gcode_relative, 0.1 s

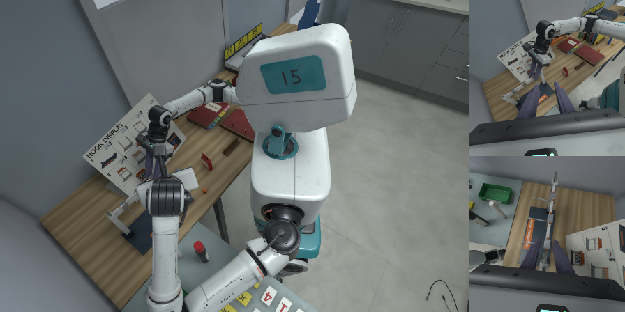R 539 -2 197, 23 44 -87, 88 -47 0, 33. L 373 115 416, 35 -61 -71, -87 -50 0, 38. Base. Camera 106 470 1012, 13 -59 -79, -99 -15 -5

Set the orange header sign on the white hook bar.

T1 G91 G1 X-0.5 Y-1.1 Z3.4
